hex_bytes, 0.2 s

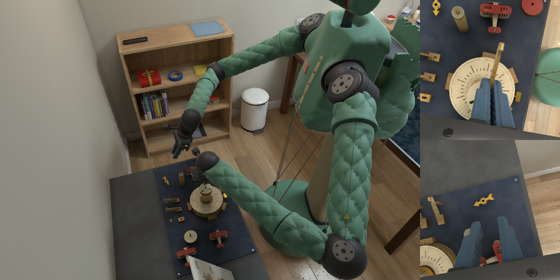R -190 968 880, -42 90 -13, -29 0 96, 22. L -54 974 740, -11 92 37, 95 0 30, 3. Camera 1136, -2 71 71, 100 3 0

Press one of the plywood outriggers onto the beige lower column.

800802800800800800CD47E080385380280580EFFF
